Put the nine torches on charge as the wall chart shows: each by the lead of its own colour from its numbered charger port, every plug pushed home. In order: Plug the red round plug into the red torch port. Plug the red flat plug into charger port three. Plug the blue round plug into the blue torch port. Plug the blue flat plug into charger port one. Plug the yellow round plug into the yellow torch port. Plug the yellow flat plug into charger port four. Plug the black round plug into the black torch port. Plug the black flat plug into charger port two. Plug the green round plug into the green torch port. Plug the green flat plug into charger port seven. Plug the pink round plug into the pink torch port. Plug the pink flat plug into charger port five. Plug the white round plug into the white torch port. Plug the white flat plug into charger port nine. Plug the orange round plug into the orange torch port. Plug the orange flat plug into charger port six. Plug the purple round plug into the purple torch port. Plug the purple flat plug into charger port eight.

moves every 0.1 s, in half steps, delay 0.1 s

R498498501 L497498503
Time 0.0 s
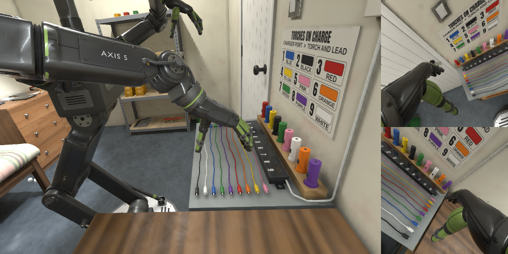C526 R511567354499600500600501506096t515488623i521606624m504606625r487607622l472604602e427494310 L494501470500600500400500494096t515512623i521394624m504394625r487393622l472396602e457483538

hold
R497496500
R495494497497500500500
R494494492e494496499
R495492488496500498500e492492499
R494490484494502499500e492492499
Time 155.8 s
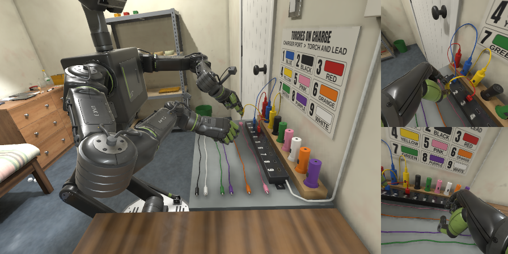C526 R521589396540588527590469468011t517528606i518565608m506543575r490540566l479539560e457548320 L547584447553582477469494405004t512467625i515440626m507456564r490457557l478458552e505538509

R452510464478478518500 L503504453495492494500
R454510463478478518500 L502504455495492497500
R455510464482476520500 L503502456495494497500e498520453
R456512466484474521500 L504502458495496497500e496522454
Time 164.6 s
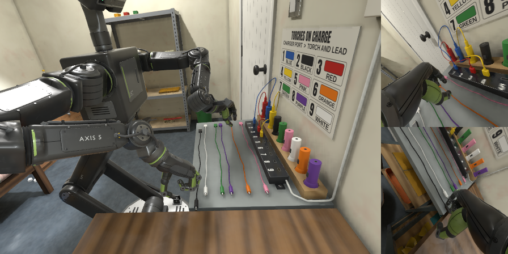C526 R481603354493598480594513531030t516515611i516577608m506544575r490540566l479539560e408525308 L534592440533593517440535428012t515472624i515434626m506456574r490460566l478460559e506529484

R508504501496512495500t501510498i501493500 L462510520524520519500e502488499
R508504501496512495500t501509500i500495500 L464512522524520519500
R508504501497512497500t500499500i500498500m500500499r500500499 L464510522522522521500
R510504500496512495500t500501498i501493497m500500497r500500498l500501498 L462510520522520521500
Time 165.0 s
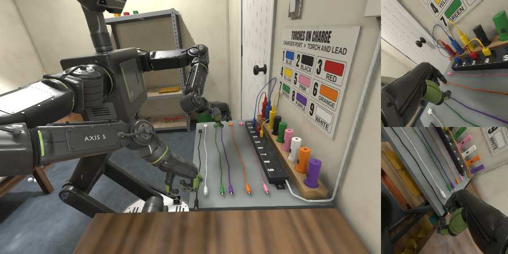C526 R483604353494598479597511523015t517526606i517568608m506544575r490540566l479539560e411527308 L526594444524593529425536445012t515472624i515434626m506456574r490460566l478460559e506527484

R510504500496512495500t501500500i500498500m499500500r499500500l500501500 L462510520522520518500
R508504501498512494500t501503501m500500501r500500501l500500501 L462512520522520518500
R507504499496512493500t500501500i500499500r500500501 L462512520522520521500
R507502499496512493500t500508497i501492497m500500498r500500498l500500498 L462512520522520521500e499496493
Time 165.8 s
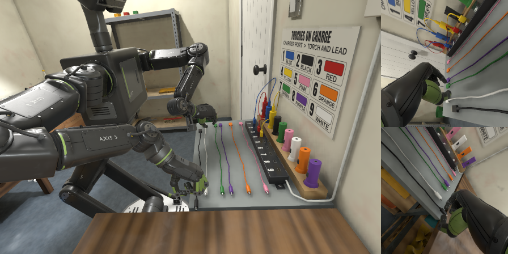C526 R488607352498597476600503504008t518530606i518563608m506543574r490540566l479539559e419530307 L510600454511583554405524482012t515472624i515434626m506456574r490460566l478460559e505526483

R508502501499510496500 L461512522522520521500
R510504500499510496500 L462512520521518519500
R507502499499508496500 L470510517517516514500
R506500501499506498500 L478506511512512511500
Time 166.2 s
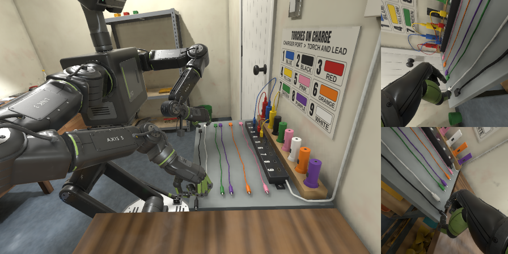C526 R490608352500597475600499496010t517529606i517565608m506543574r490540566l479539560e423532307 L502602459509574566401512501012t515472624i515434626m506456574r490460566l478460559e505527481

R501500502 L487502506
L495500504
hold
L500498503500500500500
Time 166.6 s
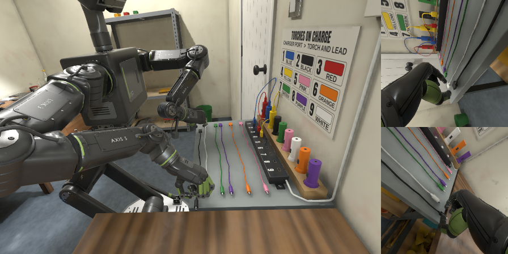C526 R491608352500597475600498493010t517529606i517565608m506543574r490540566l479539560e425533308 L499603460509571570400507506012t515472624i515434626m506456574r490460566l478460559e505528481

L498498501
R499498498 L499500498
R497498497500498500500 L497502497502498499500
R496500493500496500500 L498506494
R495504491500496500500 L496510493
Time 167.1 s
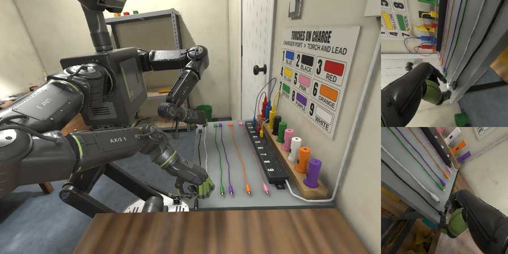C526 R491609351500597475600499494010t517529606i517565608m506543574r490540566l479539560e424532307 L499604460509570570400507506012t515472624i515434626m506456574r490460566l478460559e505528480

R498512494499496498500 L498518494
R499518498 L497524497
R498518501 L498522501
R498514504 L498516501e498522501
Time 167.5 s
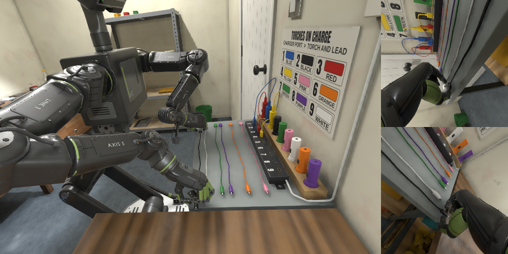C526 R490612349501597474600498497010t517529606i517565608m506543574r490540566l479539560e423532307 L499608458509570571400507506012t515472624i515434626m506456574r490460566l478460559e504532478

L497510503
Lt504501501
R498502501 L499506506t505501501
R498502501501500502500 L499506506498498501500t506501501
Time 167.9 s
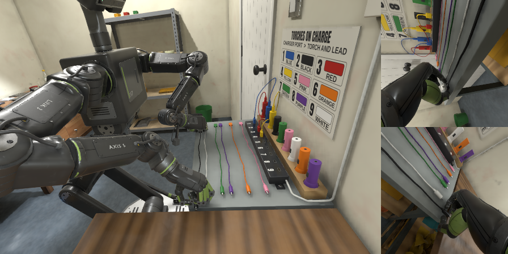C526 R490613350502597474600497497010t517529606i518565607m506543574r490540566l479539560e424533307 L499609458509570571400507506011t511471624i515434626m506456574r490460566l478460559e504534478

Lt507501501
Lt508502501i501501499
Rt501505500i501496500 Lt506497501i501507500
Lt505496501i501506500
Rt500504500i500495500 Lt504496501
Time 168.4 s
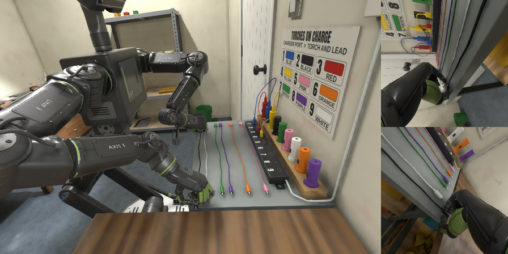C526 R490613350501597475600498497009t517530606i518565607m506543574r490540566l479539560e423533307 L499609458508570571400507505011t511471624i515434626m506456574r490460566l478460559e504534478

Ri500496501 Lt504494500i501509499
Ri500496501 Lt504492499
Rt500502501i500496501 Lt504492499i501510499
Rt500501500i500496500 Lt503497499i501507498
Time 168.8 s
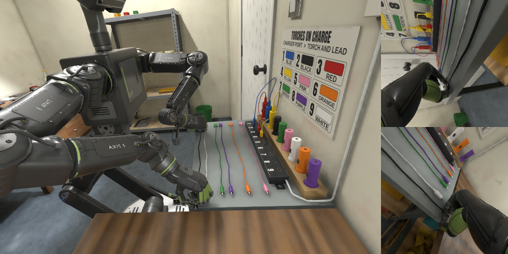C526 R491613350501597475600498497003t517534606i518559607m506543574r490540566l479539560e423533307 L499609458509570571400508505006t512467625i515437627m506456574r490460566l478460559e504534478

Rt500500499i500499499 Lt504494498i502511497m500500499r500500499l501500499
Rt501502498i501498498m500500498r500500498l500500498 Lt504489497i503515495m500500497r500500497l501500498
Rt501505497i501496497m500500497r500500497 Lt504487496i503517494l501500497
Ri501496498m500500497r500500497l501500497 Lm500500497r500500497
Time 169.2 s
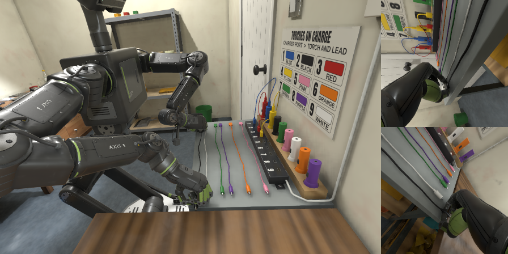C526 R491613350501597475600498497002t517534606i519558607m506543574r490540566l479539559e423533307 L499609458509570571400508505004t512466624i515438627m506456573r490460565l479460559e504534478

Ri501495499m500500497r500500497 Lm500500497r500500497l500500498
Rm500500497r500500497l501501498 Lm500500497r500500497l500500498
Rm500500497r500500497l501500498 L495506504
R497498503t500505498i500495498m500500497r500500497l500500498 L495502504t503489497m500500497r500500497l501499498
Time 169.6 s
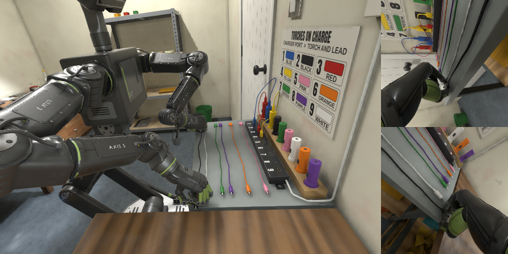C526 R491613350501597475600498497000t518535605i519557607m507544570r490540562l479540556e423533307 L499609458509570571400508505003t512465624i515438626m506456569r490460561l479460556e504534478

R497488503m500500497l500500498 L495494504
R498476504t501505498i501494498m500500497r500501497l500500498 L495482504m500500497r500499497l500499498e500482497
R499466506t501503499i501496499m500500497l500501498 L497468500t502489497i502514496m500500497l500500498e500464490
R499462508t500502500i500498499m500501498 L498460494t502493498i501510497l500499498e500462490
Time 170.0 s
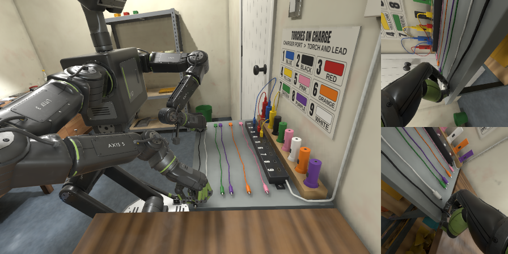C526 R490611350501597475600498497000t517535605i519557607m507544566r490540559l479540553e422532307 L499608458508570570400507505004t513466624i516440626m507456566r491460558l479459553e504532478

R499464506t500502500m500501500r499502500l500501500 L498464494t502494498i501508498m500500499r499498500l500499500e501470494
R498472507r499501501l500500501e494494499 L497474497t501493498m500500501l500500501e499478496
R499482506m500500502 L500484500t501492498m500500502r500499502
Ll500501501
